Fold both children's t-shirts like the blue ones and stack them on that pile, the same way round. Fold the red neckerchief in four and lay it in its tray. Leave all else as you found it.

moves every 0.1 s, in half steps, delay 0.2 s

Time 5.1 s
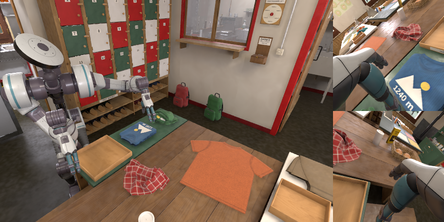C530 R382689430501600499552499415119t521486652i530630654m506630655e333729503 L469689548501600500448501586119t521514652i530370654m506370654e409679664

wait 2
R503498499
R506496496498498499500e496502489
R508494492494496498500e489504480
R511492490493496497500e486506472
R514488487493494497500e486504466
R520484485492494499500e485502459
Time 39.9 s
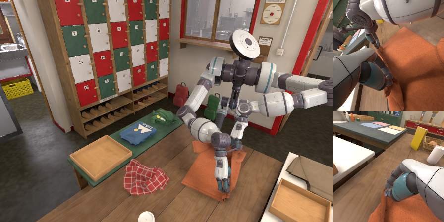C530 R586711408533593481449500414000t522554653i529572653m506564654e543686548 L616702478511599494550500586000t522445653i529433653m506436655e727604478

R491522507494500489500e490524524 L477552514497500497500e464556489
R491520505493500491500 L485546509e482568492
R494522504497500492500 L492542508499500497500e496570494
R498512499498500495500 L497526501e501548498
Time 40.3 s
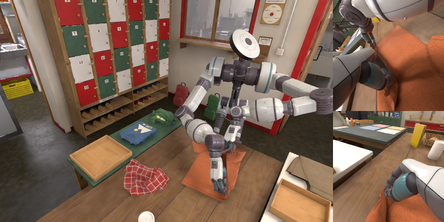C530 R583715409539589477449500414000t522554653i529572653m506564654e540690554 L608712482514599492550500586000t522445653i529433653m506436655e717616474

R502510501499500497500 L499518502e498526499
R500504500498500499500
hold
L500500500
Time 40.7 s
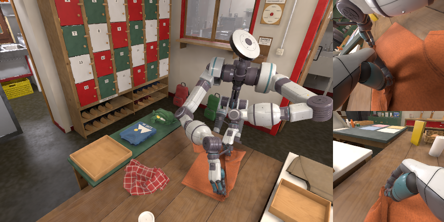C530 R583718410543587475449500414000t522554653i529572653m506564654e540693556 L608718483515598491550500587000t522445653i529433653m506436655e717627474

hold
hold
R503496499 L503494499
R505492498 L505488498
R511490494 L509486493
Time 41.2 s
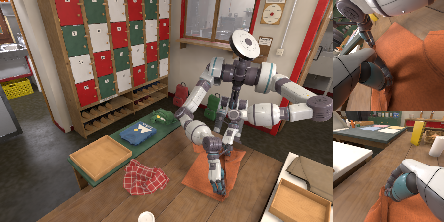C530 R583718410543587475449500414000t522554653i529572653m506564654e540694556 L607719483515598491550500586000t522445653i529433653m506436655e716627474

R515492491 L514490493
R514500488 L515500491
R509508489 L512510492
R506512492 L509514495
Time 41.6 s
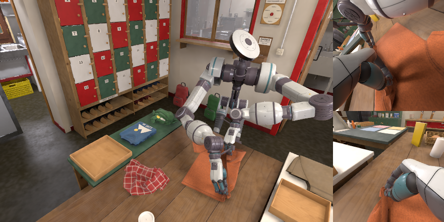C530 R585716408543587475450500414000t522554653i529572653m506564654e541693555 L610716482515599491550500586000t522445653i529433653m506436655e719625474

R502508494 L505512498
L503508499
R500502500
hold
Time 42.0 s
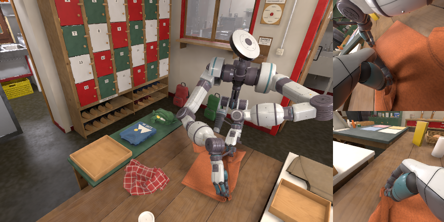C530 R586718407543587475450500414000t522554653i529572653m506564654e543693553 L611718481515598491550500586000t522445653i529433653m506436655e721626474

hold
Rt503530485i500484493m501489494 Lt504470485i500517492m501511494
Rt501514493i500493497m500500497 Lt502486493i501506496m500501497
Rt499489500i500507501m500514500 Lt500513500i501489500m500486500
Rt499474501i500515501m501520500 Lt500524501i501481501m500479500
Rt499471502i500516502m501518501 Lt500526502i500479502m500481500
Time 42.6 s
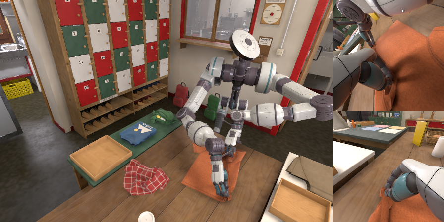C530 R586718407543587475449500414000t523555652i530573653m505565654e543693554 L611719481515598491550500586000t522445652i530432653m506434654e721626474

Ri500510501m501519500 Lt499519501i500487501m500487500
Rt500493500m500510500 Li500496500
Rm500504501
Rm499498501 Lt500501500
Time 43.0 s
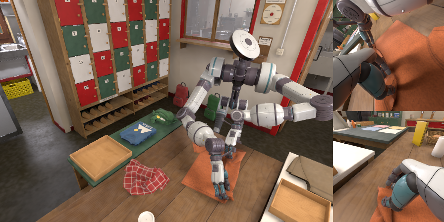C530 R586718407543587475449500414041t522527654i530588655m506588654e543693554 L611719481515598491550500586038t522470653i530411654m506413654e721626474

hold
hold
hold
hold
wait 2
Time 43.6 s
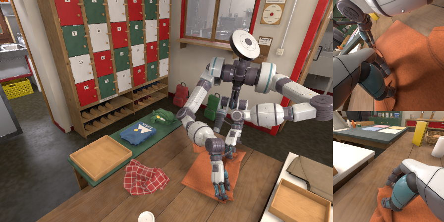C530 R586718407543587475449500414041t522527653i530588655m505588655e543693554 L611719481515598491550500586040t521472653i530412654m506412654e721626474

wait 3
R500498500 L500498500
R497490501 L500490500
R494476504 L500480500
R488458508 L500466500
R482444512501500503500 L500454500e507480503
R474440515507500509500 L497446501501500503500
